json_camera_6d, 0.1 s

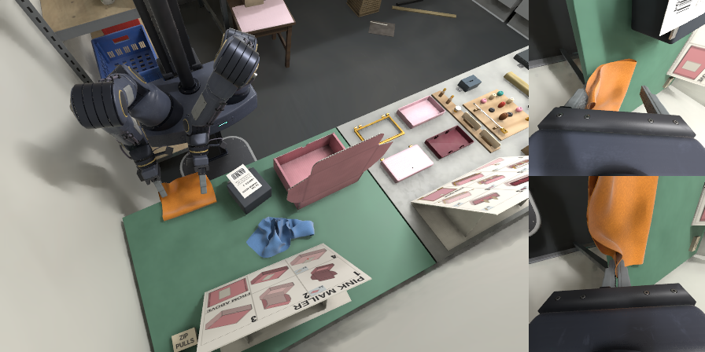R -372 63 994, 26 84 48, 34 39 -86, 3. L -228 33 986, 0 93 37, 32 35 -88, 88. Base. Camera 1754, -3 -45 -89
{"right": {"position": [-0.372, 0.063, 0.994], "rotation": [0.906, -0.382, 0.181, 0.335, 0.388, -0.859], "gripper": 0.003}, "left": {"position": [-0.228, 0.033, 0.986], "rotation": [0.948, -0.117, 0.297, 0.320, 0.351, -0.880], "gripper": 0.088}, "base": [0.000, 0.000, 0.000]}

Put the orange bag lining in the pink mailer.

{"right": {"position": [-0.372, 0.063, 0.995], "rotation": [0.906, -0.382, 0.181, 0.335, 0.389, -0.858], "gripper": 0.003}, "left": {"position": [-0.228, 0.032, 0.990], "rotation": [0.948, -0.118, 0.297, 0.320, 0.352, -0.880], "gripper": 0.078}, "base": [0.000, 0.000, 0.000]}
